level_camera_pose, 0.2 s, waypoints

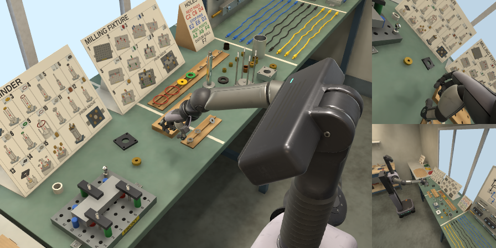R -44 897 1000, -1 100 0, -81 0 58, 17, tips 14 19 90, 14 60 91, 5 37 62, -9 34 55. Base. Camera 1819, 0 65 76, 100 1 0
R489724500499600500419500558017t500500500i500500500m500500500r500500500 B500500500

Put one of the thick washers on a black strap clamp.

R500729510500600501418499557019t500499500i500501500
